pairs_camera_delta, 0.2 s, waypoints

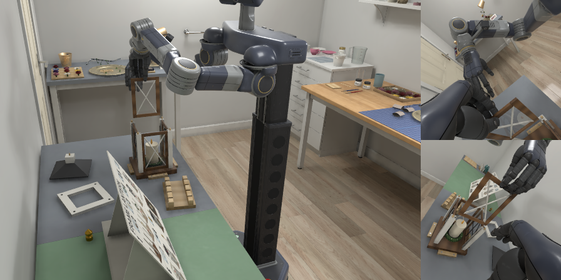R -321 -235 1697, -2 98 21, 2 22 -98, 96, tips 15 -10 124, 21 104 125, 4 104 125, -12 104 122, -27 101 104. L -263 -252 1519, -3 90 43, 29 42 -86, 0, tips 16 -40 124, 21 -56 125, 5 -55 124, -12 -61 122, -27 -63 110. Base. Camera 1647, 2 -91 -42

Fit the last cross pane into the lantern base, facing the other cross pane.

R: position x=+0 y=+0 z=+0 grip=-1 thumb thumb_x=+0 thumb_y=+1 thumb_z=+1 index index_x=+0 index_y=+0 index_z=+0 ring ring_x=+0 ring_y=+0 ring_z=+0 little little_x=+0 little_y=+2 little_z=-1 | L: position x=+1 y=+11 z=+6 thumb thumb_x=+1 thumb_y=-14 thumb_z=-5 index index_x=-1 index_y=+7 index_z=-2 middle middle_x=+0 middle_y=+6 middle_z=-3 ring ring_x=+0 ring_y=-1 ring_z=+0 little little_x=+0 little_y=+0 little_z=+0 | base forward=+0 left=+0 turn_left=+0.0
